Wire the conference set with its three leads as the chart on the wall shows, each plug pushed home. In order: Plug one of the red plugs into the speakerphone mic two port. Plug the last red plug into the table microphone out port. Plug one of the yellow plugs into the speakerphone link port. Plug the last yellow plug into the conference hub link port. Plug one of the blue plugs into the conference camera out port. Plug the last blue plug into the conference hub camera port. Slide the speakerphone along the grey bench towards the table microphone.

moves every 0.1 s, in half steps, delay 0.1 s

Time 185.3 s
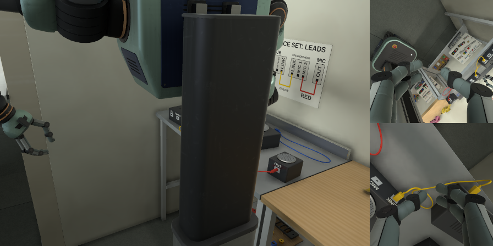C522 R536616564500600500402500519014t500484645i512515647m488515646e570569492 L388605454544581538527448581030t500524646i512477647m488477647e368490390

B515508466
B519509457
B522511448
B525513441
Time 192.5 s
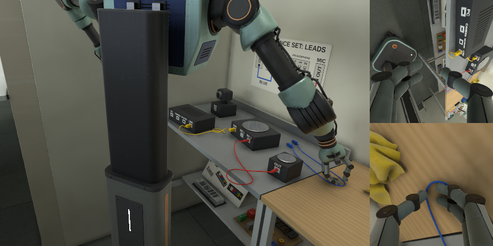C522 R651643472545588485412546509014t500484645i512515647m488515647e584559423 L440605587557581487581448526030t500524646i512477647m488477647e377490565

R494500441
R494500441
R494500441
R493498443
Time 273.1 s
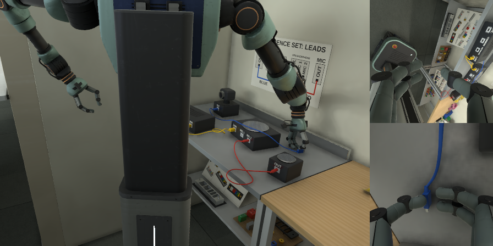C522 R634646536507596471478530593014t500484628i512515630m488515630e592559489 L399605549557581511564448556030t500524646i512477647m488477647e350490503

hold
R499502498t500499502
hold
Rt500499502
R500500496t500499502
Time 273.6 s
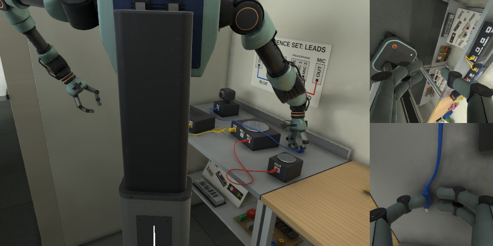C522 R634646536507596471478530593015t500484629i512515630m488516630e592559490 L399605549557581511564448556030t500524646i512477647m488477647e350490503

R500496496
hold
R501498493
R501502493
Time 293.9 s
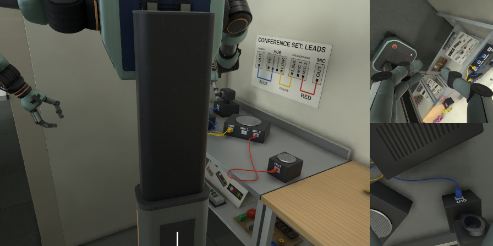C522 R539611624501600500479500598126t500398626i512602629m488602629e543548544 L374605507550581530541448575030t500524646i512477647m488477647e343490447

R521502479501510502500
R544504457501520502500
R568508437500528500500
R580508425500534500500
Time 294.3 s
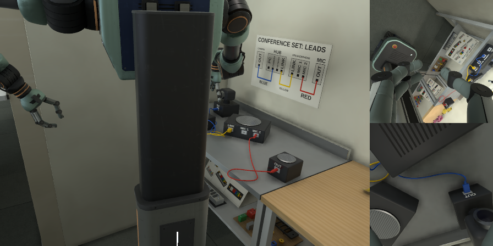C522 R545612618500600500489500599126t500398626i512602629m488602629e548553540 L373605507550581530541448575030t500524646i512477647m488477647e343490447

R584510421500536500500
R584512421500538500500
R582512421499538503500
R581510422499536503500
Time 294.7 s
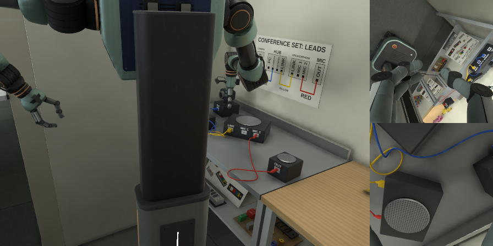C522 R563614601501600501516499599126t500398626i512602629m488602629e568559524 L374605507550581530541448575030t500524646i512477647m488477647e343490447

R581510422498536501500
R581510422498536501500
R560506439500528500500
R540502459500518500500
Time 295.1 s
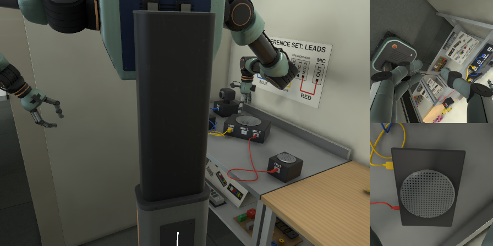C522 R580617585501600500541500591126t500398626i512602629m488602629e590552509 L374605507550581530541448575030t500524646i512477647m488477647e343490447

R517500481
hold
R499498498500502500500
R501498497
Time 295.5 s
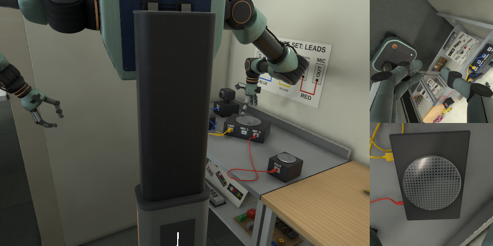C522 R583617582500600500546500589126t500398626i512602629m488602629e597546505 L374605507550581530541448575030t500524646i512477647m488477647e343490447

hold
hold
hold
R502512499
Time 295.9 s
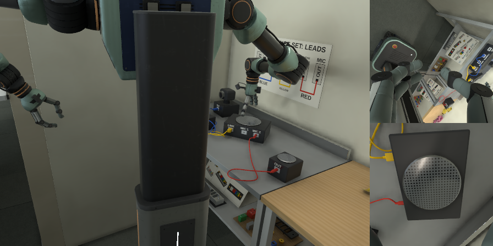C522 R583617582500600500547500588126t500398626i512602629m488602629e597546504 L374605507550581530541448575030t500524646i512477647m488477647e343490447

R500526500
R500538500
R500544500
R502542499
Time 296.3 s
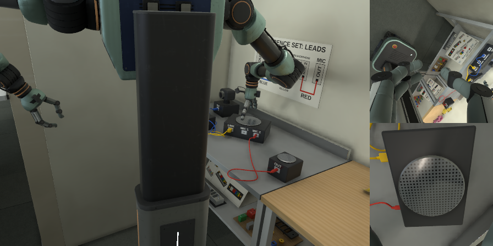C522 R583624582500600500547500588126t500398626i512602629m488602629e594550504 L374605507550581530541448575030t500524646i512477647m488477647e343490447

R501536497
R501532497
R500526500
R500518500
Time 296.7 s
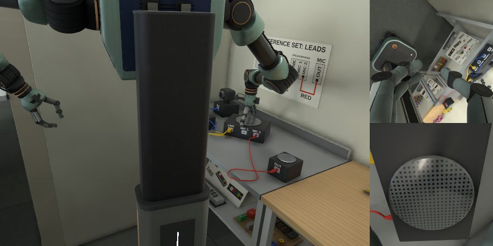C522 R583632582500600500547500588126t500398626i512602629m488602629e589555505 L374605507550581530541448575030t500524646i512477647m488477647e343490447

R501512497
R501504497
hold
hold
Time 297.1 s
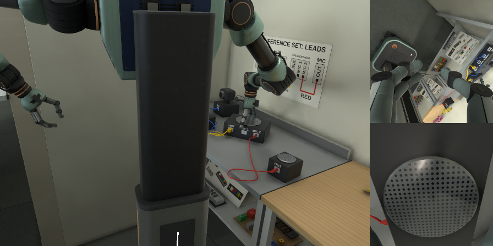C522 R583634582500600500547500588126t500398626i512602629m488602629e588557505 L374605507550581530541448575030t500524646i512477647m488477647e343490447

Rt500505505i500494504m500494504
hold
Rt500505504i500494503m500494503
Rt500507505i500495503m500494503
Rt500506505i500495503m500494503
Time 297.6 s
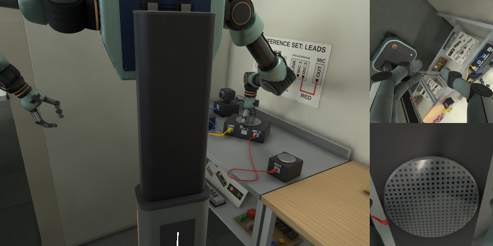C522 R583634582500600500547500588126t500403630i512596633m488596632e588557505 L374605507550581530541448575030t500524646i512477647m488477647e343490447

Ri500495504m500495504
Rt500504503i500495503m500495504
Rt500505504i500495504m500495504
Rt500505504i500494504m500494504
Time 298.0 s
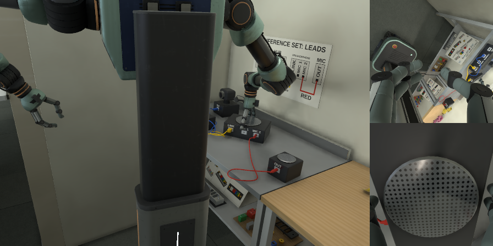C522 R583634582500600500547500588126t500409635i512590636m488590637e588557505 L374605507550581530541448575030t500524646i512477647m488477647e343490447

Rt500505504i500495504m500494504
Rt500506504i500494504m500495504
Rt500501501i500494504m500499500
R501500497t500506503i500495502m500496502
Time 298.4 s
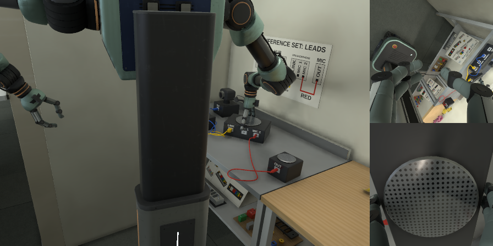C522 R583634582500600500547500588126t500414639i512585640m488585640e588557505 L374605507550581530541448575030t500524646i512477647m488477647e343490447

Rt500516507i500489505m500488505
Rt500526510i500481507m500481507
Rt500527509i500479507m500480507
Rm500480507
Rt500525509i500480507
hold
R502500495500502500500
R502500490500508500500
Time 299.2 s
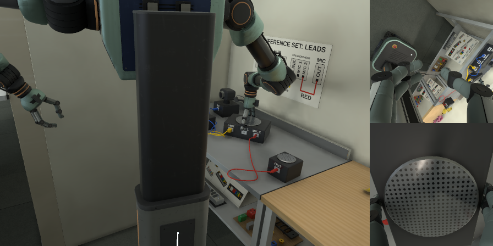C522 R583634582500600500547500588126t500417640i512582641m488582641e588557505 L374605507550581530541448575030t500524646i512477647m488477647e343490447

R506500484500516500500
R509500476500524500500
R508500470500530500500
R509500467500530500500t500523508i500479508m500478508
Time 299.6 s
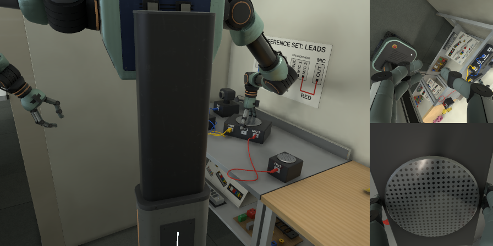C522 R584634581500600500553500585126t500418641i512583641m488583640e589555503 L374605507550581530541448575030t500524646i512477647m488477647e343490447

R506500466500530500500
R506502466500530500500
R505502464500532500500
R505502464500532500500t500521507i500477509m500476509
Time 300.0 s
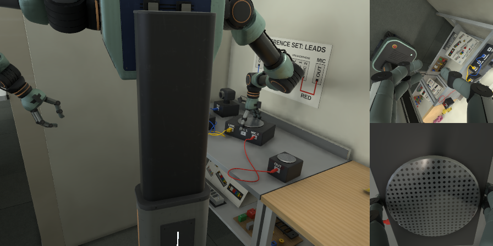C522 R585634577500600500568500574126t500419641i512584640m488584640e593553500 L374605507550581530541448575030t500524646i512477647m488477647e343490447

R505502464500530500500
R505502464500530500500
R505502464500532500500
R505502464500532500500
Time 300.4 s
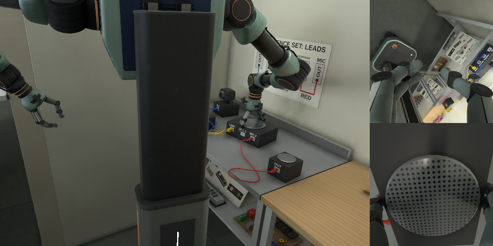C522 R587634572500600500580500560126t500420641i512584640m488584640e597549497 L374605507550581530541448575030t500524646i512477647m488477647e343490447

R505502464500532500500t500519507i500476509m500474510
R504502463498532501500
R504502465498530501500
R502502471500522500500
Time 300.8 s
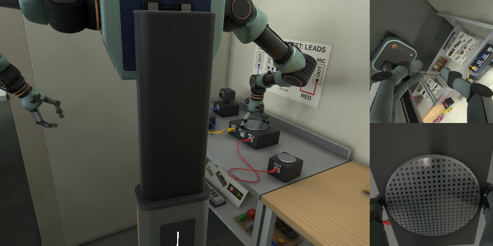C522 R588634568500600500589500545126t500420641i512584640m488584640e601545494 L374605507550581530541448575030t500524646i512477647m488477647e343490447

R501502478500516500500
hold
hold
R499502487
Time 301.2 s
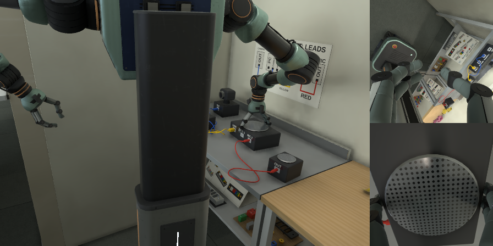C522 R588634566501600501593499537126t500419641i512583641m488583640e603543493 L374605507550581530541448575030t500524646i512477647m488477647e343490447

hold
R500502491t500510504i500489505m500488505
R501498497500500500500t500501500i500500501m500500501
R502498499t500499499i500502499m500502499
Rt500498499i500502498m500503498
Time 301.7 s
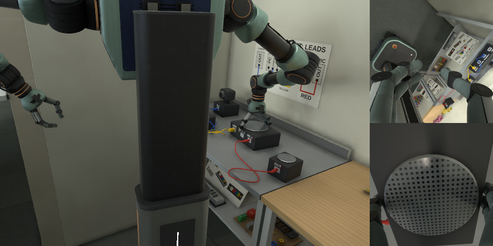C522 R589634566501600500593498538126t500417640i512585640m488585640e603543493 L374605507550581530541448575030t500524646i512477647m488477647e343490447

Rt500497498i500503497m500503497
Rt500491494i500508494m500508494
Rt500481485i500516490m500515490
Rt500485488i500514491
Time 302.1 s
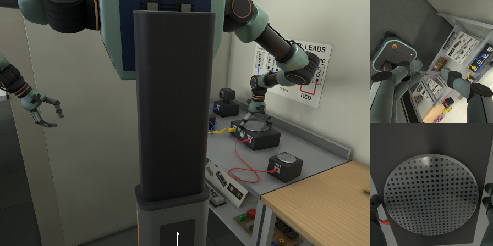C522 R589634566501600500593499537126t500411636i512590636m488591636e602544493 L374604507550581530541448575030t500524646i512477647m488477647e343490447

Rm500509494
hold
hold
R498484501
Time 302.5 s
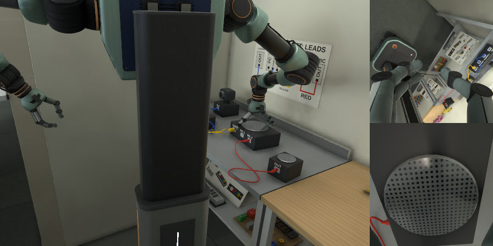C522 R589634566501600500593499537126t500399626i512601630m488601629e602544494 L374605507550581530541448575030t500524646i512477647m488477647e343490447

R498470501m500501499
R496456502500498500500
R493448503500496500500
R477442507500488500500
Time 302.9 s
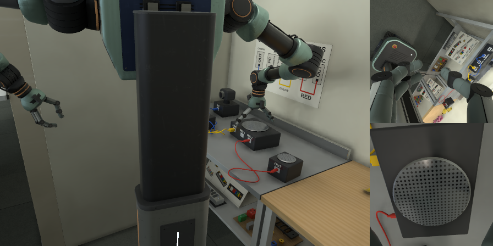C522 R588627567501600501593499538126t500399626i512601630m488601629e605538495 L374605507550581530541448575030t500524646i512477647m488477647e343490447

R458444509500478500500
R443448507500468500500
R435454502500458500500
R437466492498452501500
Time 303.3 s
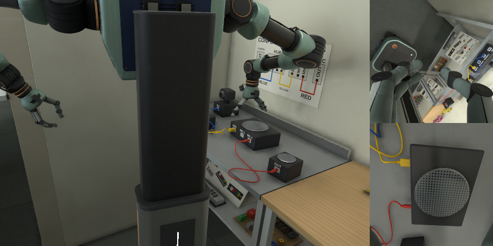C522 R578616568502600501584498555126t500399626i512601630m488601629e608530499 L374605507550581530541448575030t500524646i512477647m488477647e343490447

R443476483498450501500
R449480480501450502500
R448480478499450503500
R448480478498450501500
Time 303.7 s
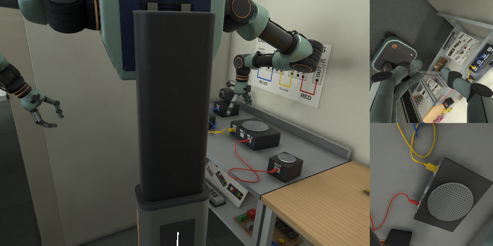C522 R566610565501600501558499582126t500399626i512601630m488601629e606534499 L374605507550581530541448575030t500524646i512477647m488477647e343490447

R447480481500452500500
R447480481500450500500
R451482481498452501500
R464486484498464501500
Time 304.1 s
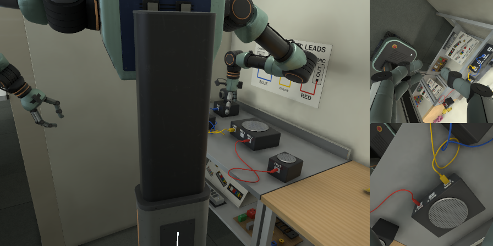C522 R554606561500600501524499597126t500399626i512601630m488601629e602543497 L374605507550581530541448575030t500524646i512477647m488477647e343490447

R474490488500476500500
R488494493500488500500
hold
hold
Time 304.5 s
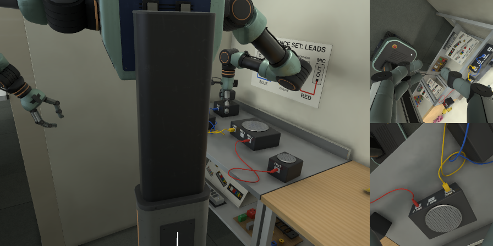C522 R549605560500600500508500600126t500399626i512601630m488601629e597550496 L374605507550581530541448575030t500524646i512477647m488477647e343490447

hold
hold
hold
hold
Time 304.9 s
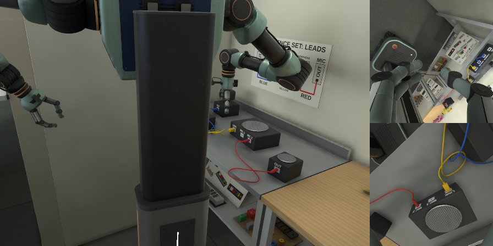C522 R549605560500600500509500600126t500399626i512601630m488601629e597550496 L374605507550581530541448575030t500524646i512477647m488477647e343490447

hold
hold
hold
hold
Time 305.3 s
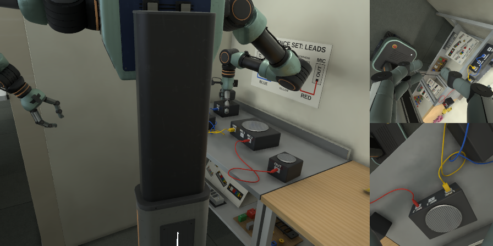C522 R549605560500600500509500600126t500399626i512601630m488601629e597550496 L374605507550581530541448575030t500524646i512477647m488477647e343490447

done
